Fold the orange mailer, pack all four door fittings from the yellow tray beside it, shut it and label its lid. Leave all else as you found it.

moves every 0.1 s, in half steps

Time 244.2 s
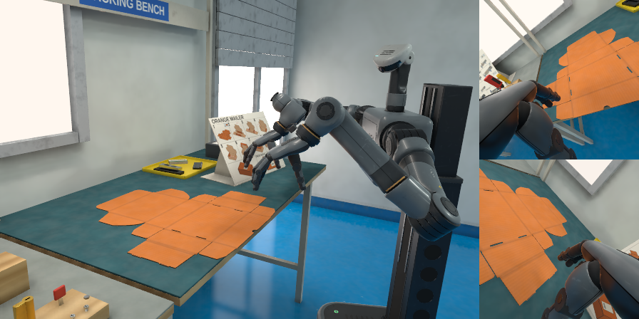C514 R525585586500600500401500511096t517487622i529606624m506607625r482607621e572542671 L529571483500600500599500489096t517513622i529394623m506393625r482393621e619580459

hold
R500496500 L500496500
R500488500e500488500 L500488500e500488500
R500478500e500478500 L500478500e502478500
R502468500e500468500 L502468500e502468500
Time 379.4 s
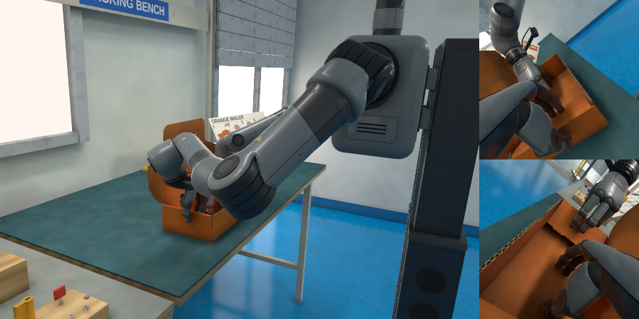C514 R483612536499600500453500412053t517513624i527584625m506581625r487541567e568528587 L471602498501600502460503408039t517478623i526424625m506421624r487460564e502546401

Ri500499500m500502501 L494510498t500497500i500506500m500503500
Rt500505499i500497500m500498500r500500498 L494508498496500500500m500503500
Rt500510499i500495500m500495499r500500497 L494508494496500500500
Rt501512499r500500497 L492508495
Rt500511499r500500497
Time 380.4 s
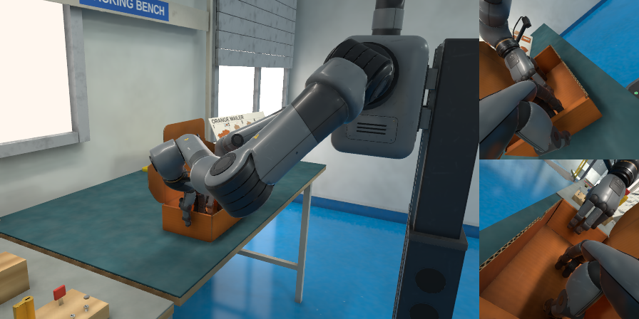C514 R483612536500600500453499412050t517514623i527583625m506578624r487541560e568528587 L470604496498600495461495408029t517472623i526428625m506426625r487460564e501545401

L494502498
Rt500501500i500498500r500499503
hold
Rr500500502 Lm500501500
Rt500501500r500500502
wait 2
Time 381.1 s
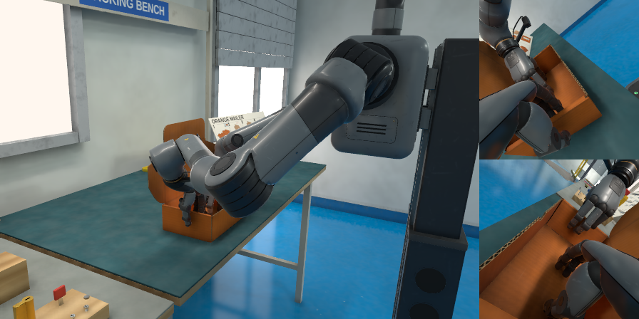C514 R483612536499600500453499412052t517513623i527583624m506579624r487540565e568528587 L470604496498600495461495408029t517472622i526428625m506426624r487460564e501545401

Rr500500501
L494502498502500498500
L494500496512500495500
Rm500502500 L492500495521500490500t500499500i500506499m500502499
L492500495525500488500
L492500495525500488500m500502500
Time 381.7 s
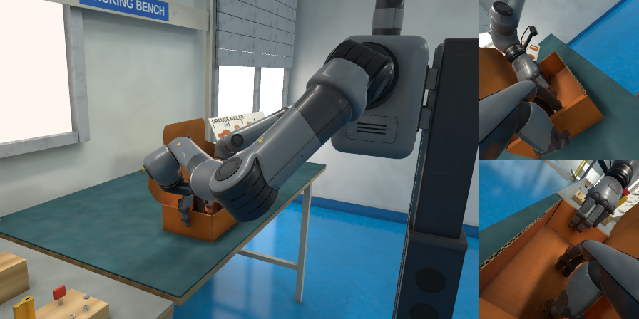C514 R483612536499600500453499412052t517513623i527583624m506580624r487540565e568528587 L470604496504600508461509408028t518471622i526428625m506427624r487460564e504546399

L492500495525500490500t500498500i500506499m500502500r500500499
Rm500500501 L492500495525500490500t500497500i499507499m500503500
Rt500502500r500500499 L492500495525500488500t500496500
L492500495525500488500t500496499i499508498m500504499r500500499
L492500495527500488500t500495499i499509498m500505499r500499499
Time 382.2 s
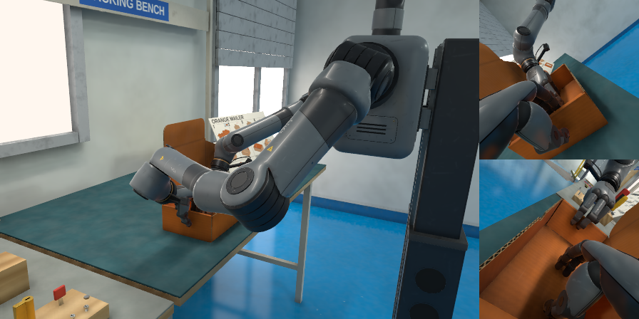C514 R483612536499600499453499412052t517513623i527582624m506580624r487540565e568528587 L469604495513594530462533414022t518467622i526430625m506429624r487460563e508550397

Rr500500499 L492500495527500488500t500495499i499509498m500505499
L490500495525500490500t500495499i499509498m500505499r500500499
L490500495521498490500t501494498i499510498m500506498r500500499e506508506
L492500497514498493500t501493498i499511498m500506498
Lt501492498m500507498r500500499
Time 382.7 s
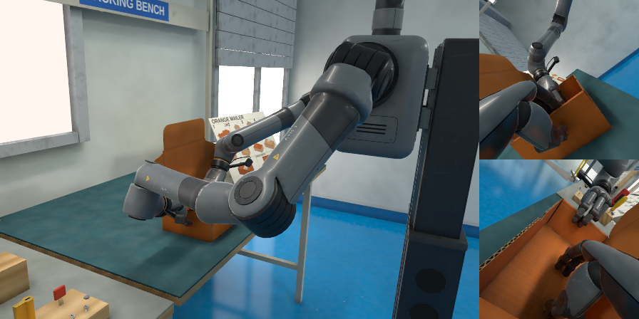C514 R483612536499600499453499412052t517513623i527583624m506580624r487540564e568528587 L469604495521586547466552421016t518464621i525433625m506431624r487459561e511553399

Lt501491497i499511497m500507498
Lt501489497i499511497m500507498
Lt501493498i499507498m500505498
Lt500499500i500502500m500501500
Lt500501500i500499500m500499500
hold
L494500500498500502500
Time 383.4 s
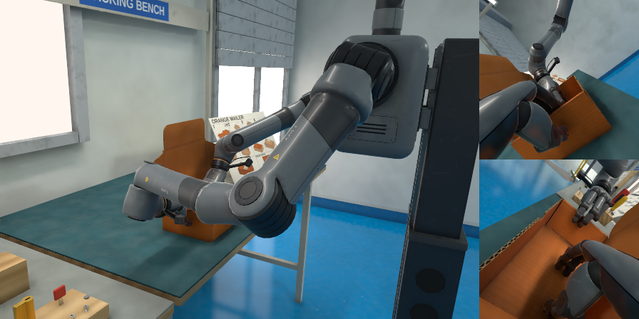C514 R483612536499600499453499412052t517513623i527582624m506580624r487540564e568528587 L469603495521585548466553422019t517465622i526430626m506429625r487459561e511553399

Rr500500501 L494500502484500507500i500503499
L496500504473500512500i500504499m500503499
L496500506469498514500i500505499m500504499
Rt500501500 L496502506469498512500m500504499
L496504506469500512500i500505499
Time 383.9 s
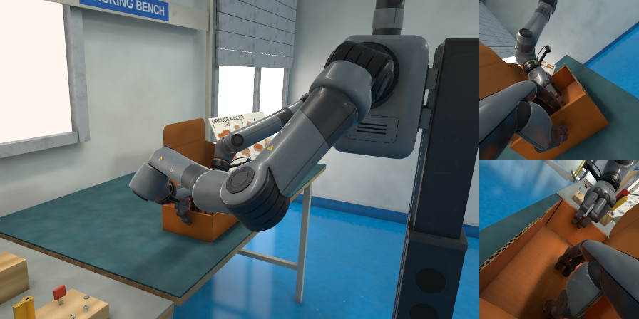C514 R483612536499600500453499412052t517513623i527582624m506580624r487540565e568528587 L469603495513594530463533413018t517465622i525431625m506431624r487459561e507548397

L498506506469500514500m500503499
L499506508467500514500i500504499m500503499
L498506506471500512500i500504500
L496506502484500507500
Lt500498499m500501500
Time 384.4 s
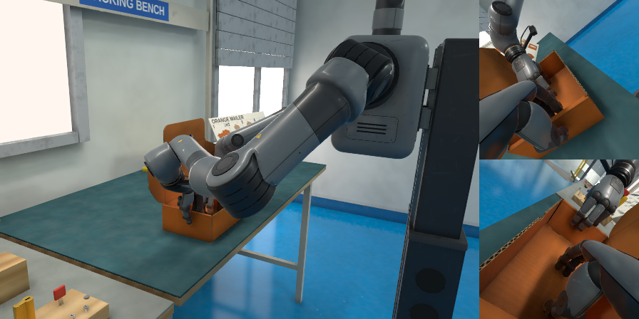C514 R483612536499600499453499412052t517512623i527582624m506580624r487540565e568528587 L469603496501600504460504408016t517465622i525434625m506433623r487459561e502544399

L496506500
hold
Lt500500501i499507498r500501506
Lt501489497i499512497m500506499r500500503
Lt503478491i499516494m500511496r500499499
Lt503476490i499516495m500511496r500500497
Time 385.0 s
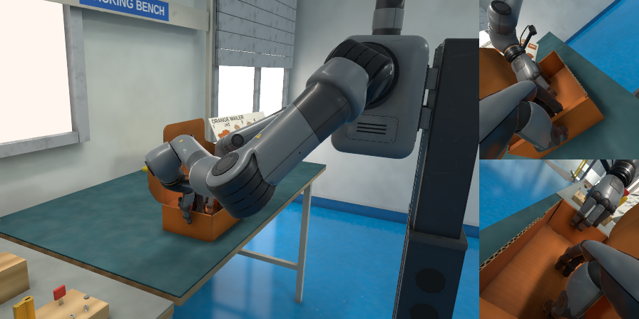C514 R483612536499600499453499412052t517512623i527582624m506580624r487540565e568528587 L470603496501600504460504408013t517464622i525435625m506435623r487459563e502544399

Lt503476490i499517495m500511496r500500497
Lr500500497
hold
Li499517494r500499497
hold
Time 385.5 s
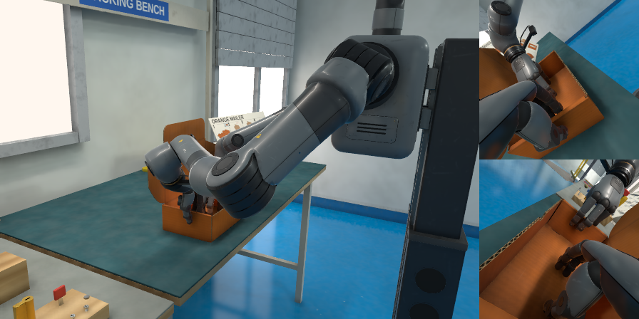C514 R483612536499600499453499412052t517512623i527582624m506580624r487540565e568528587 L470603496501600504460504408012t517464622i525436625m506435623r487459558e502544399

L494506498502500498500
L492506497512500493500
L492504495521500490500
L492504495525500488500
L492502495525500488500
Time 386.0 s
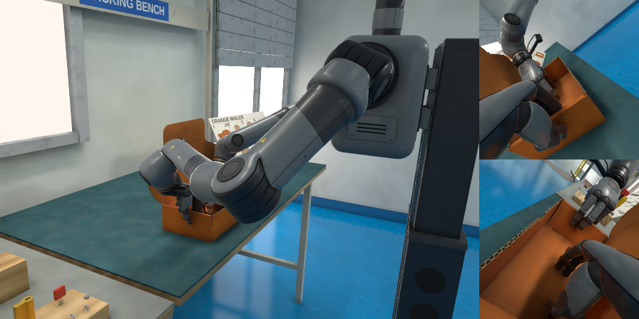C514 R483612536499600499453499412052t517512623i527582624m506580624r487540565e568528587 L469603495507598517461518410012t517462621i525435625m506434624r487458557e505546397

L492502495525500488500
L492500497527500488500m500513494r500499499
L492500497527500488500
L492498497527498488500t504481491i498519493
L492496497527498488500
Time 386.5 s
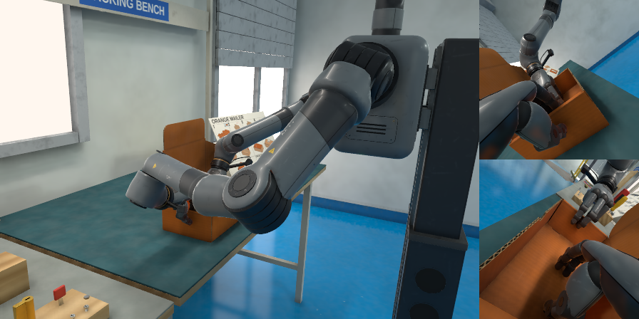C514 R483612536499600499453499412052t517512623i527582624m506580624r487540565e568528587 L469604495517591539464542417010t517460620i525435625m506433624r486457556e509551397

L492496497525500490500
L494494498516500495500
Lt503483493m500514493
hold
hold
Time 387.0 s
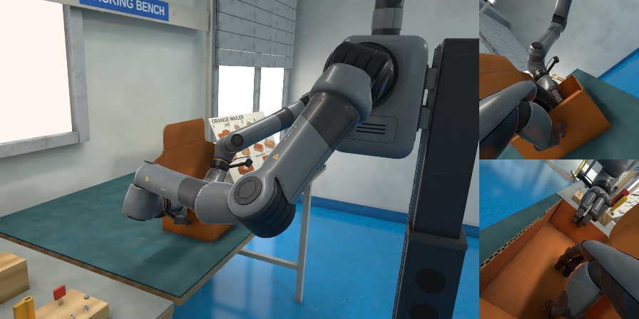C514 R483612536499600499453499412052t517512623i527582624m506580624r487540565e568528587 L469604495521586547466552421008t517460620i525437625m506435624r486457556e511553399

hold
Lt502489496i499510497m500507497
L494494500t500498500i500502500m500501500
Lt500501500i500499500m500499500
Lt500501500i500499500m500498500
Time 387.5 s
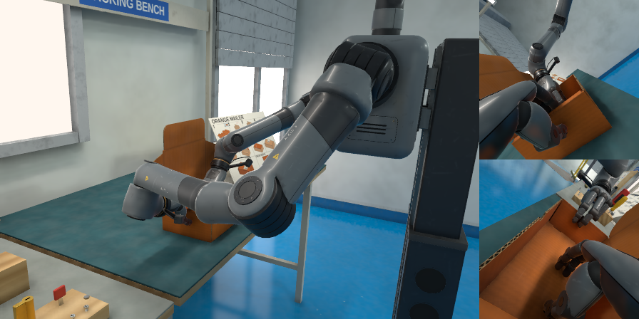C514 R483612536499600499453499412052t517512623i527582624m506580624r487540565e568528587 L469603494521585548466552422012t517462621i525435625m506434625r486457556e511553399

Lt500501499i500498499m500498499
hold
Lt500501500
hold
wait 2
L498502504496500500500
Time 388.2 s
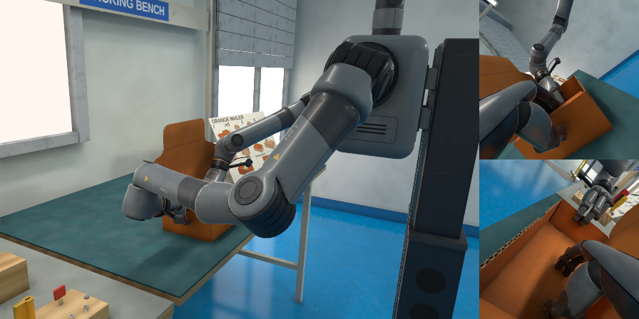C514 R483612536499600499453499412052t517512623i527582624m506580624r487540565e568528587 L469603494521585548466553422015t517463621i525433624m506432624r486457556e511553399

Rt500501501r500500501 L498502506482500507500e485482489
L499502508471500512500t500503500r500501502
L501500508469500512500t500506502m500501501r500501505
L501502508469500512500t500507502m500502500r500501505
L501502508469500514500t500506502m500502500r500501505
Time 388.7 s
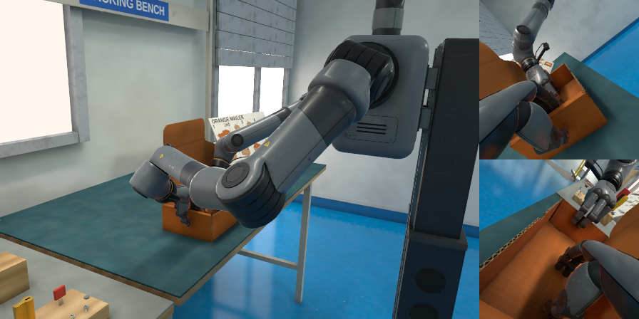C514 R483612536499600500453500412052t517512624i527582624m506580624r487540566e568528587 L469603495511596524462527412020t517469622i525433624m506433624r487458561e506547396

L501502508469500514500m500501500r500501505
L501504510467500512500t500503501r500501504
L501504508473500512500r500501503
L498502504486500507500
Lr500500501
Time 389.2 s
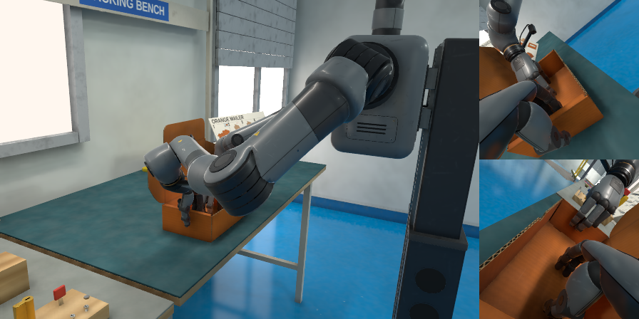C514 R483612536499600500453500412052t517513624i527582624m506580624r487540566e568528587 L469603496501600503460503408023t517473624i525433624m506434624r487460566e501543399

hold
hold
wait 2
L498502504
hold
hold
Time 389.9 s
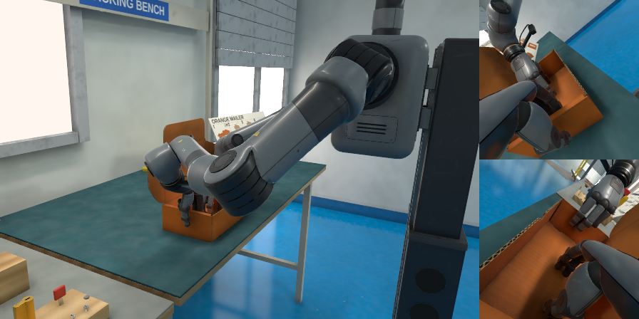C514 R483612536499600500453500412052t517512624i527582624m506580624r487540566e568528587 L469603496501600503460504408024t517473624i525433624m506434624r487460567e501543399

L498502502
hold
Lt500498500i500501500m500501500
Lt500495500i500504500m500505500
hold
Lt500495500i500504500m500505500
Lt500496500i500504500m500499500
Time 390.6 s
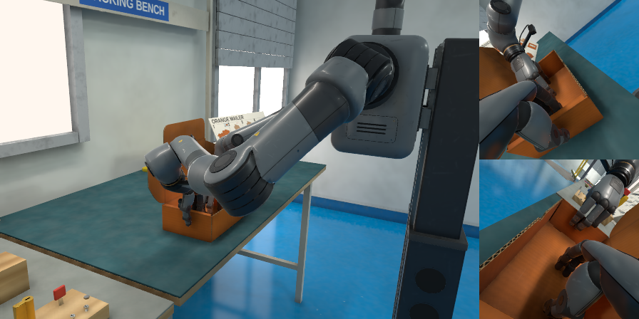C514 R483612536499600500453500412052t517512624i527582624m506580624r487540566e568528587 L470603496501600503460504408015t517468624i525437624m506438625r487460567e501543399

Lt500496500i500504500m500499500
Lt500496500i500505500
Lt500496500i500499500
Lt501492497i500505498m500504498r500500499
Lt502482493i499511496m500510496r500500497
Lt504473487i499517494m500515494
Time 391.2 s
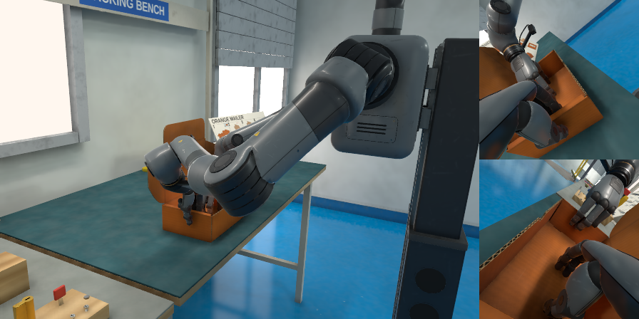C514 R483612536499600500453500412052t517512624i527582624m506580624r487540566e568528587 L470603496501600503460504408008t517463623i525440625m506438624r487460565e501543399

Lt504473487m500514494r500500497
Lt504472487i499516494r500500497
Lr500500497
Li499515494r500500497
Lr500500497
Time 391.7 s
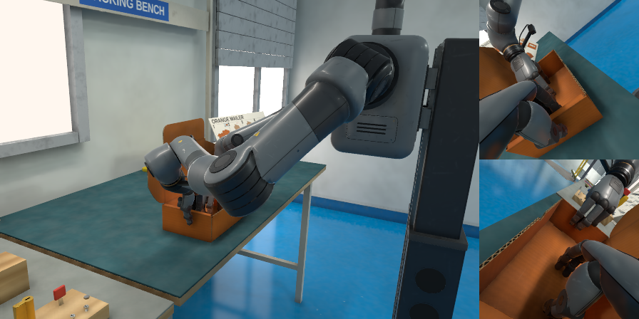C514 R483612536499600500453500412052t517512624i527582624m506580624r487540566e568528587 L470604495501600503460504408004t516461623i525442624m506441624r487460560e501543399

hold
Lr500499498
L496498504
hold
Lr500499499
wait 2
L498500504504500498500t504476489i499513495m500510495r500499499
L498502502508500495500t504480492i499511496m500508497
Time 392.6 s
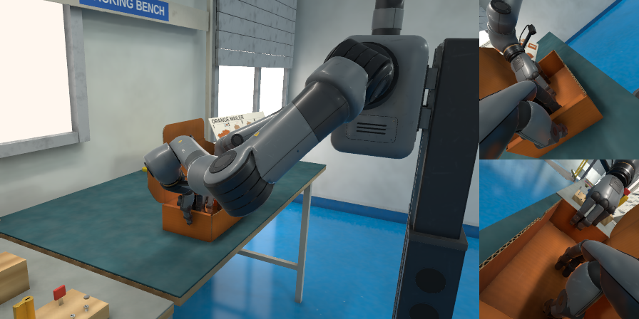C514 R483612536499600500453500412052t517512624i527582624m506579624r487540566e568528587 L470604496502600504460505408004t516461623i525442624m506441624r486458557e501543399

L496504502510500495500t503483494i499509497m500506498
L498506502508500497500t503485495
L498512502504500498500t502487495i499508497m500505497
L498520504t502488496m500505498
L498526504t502489496i499507497m500504498
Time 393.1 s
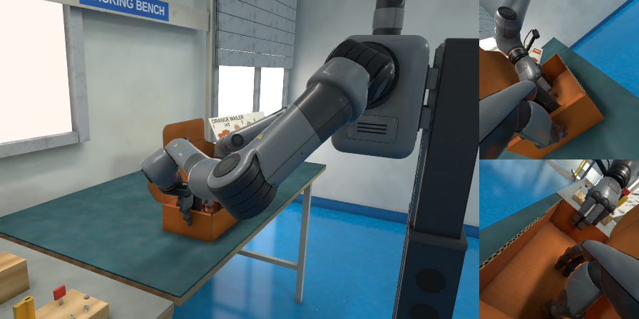C514 R483612536499600500453500412052t517512624i527582624m506580624r487540566e568528587 L469604496504599510461511409005t517462623i525442624m506440624r486457556e503544398

L498532504i500506498
Lt501489497
R504524506 Lt501489497i500505499
hold
L498528502498500496500
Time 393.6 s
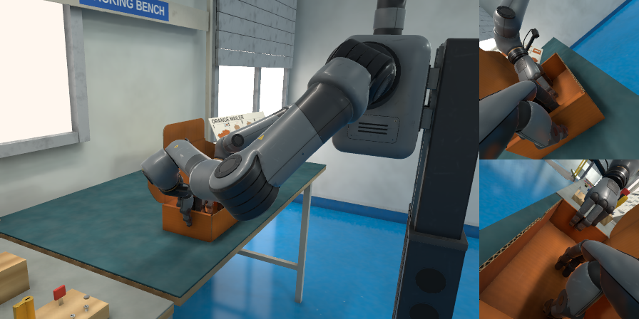C514 R483612536499600500453500412052t517512624i527582624m506580624r487540566e568528587 L469605496503599511460511409005t517463623i524442624m506441623r486457555e503545398

hold
hold
L498532502
L498536502
Ri500499500 L498538502
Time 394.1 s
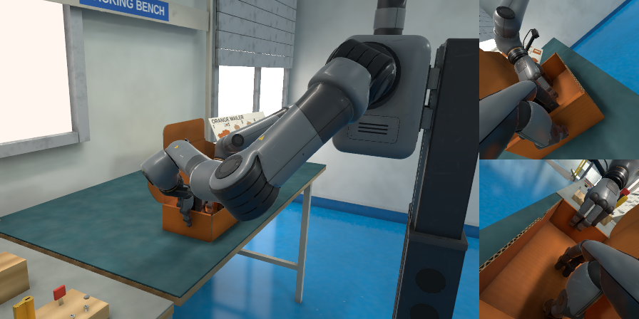C514 R483612536499600500452500412052t517513624i527582624m506580624r487540566e568528587 L469605496502599512460512409005t517464623i524443624m506441623r486457555e503545398

L498540500
L498540500
hold
hold
Re506514496 Lt502481493i499507497m500506498r500501502
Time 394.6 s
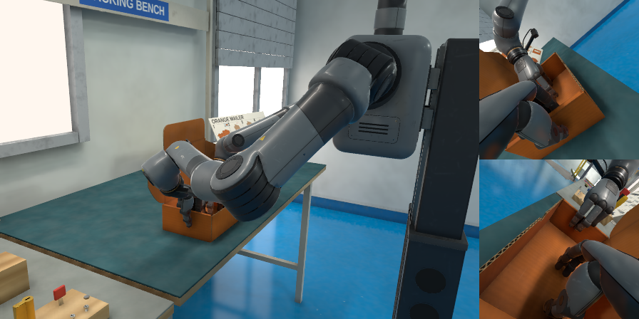C514 R483612536499600500452500412052t516513624i527582624m506580624r487540566e568528587 L469605496501599512460512409005t517464623i524443624m506442623r486457555e503545398

R502522504e517536489 Lt504472487i499512495m500510495
R502522502500498496500e525554480 Lt504471487i499513495m500511495
Re526560474 Lr500500501
Re528560470 Lt504471487m500510495
R502522502500498498500e526558466
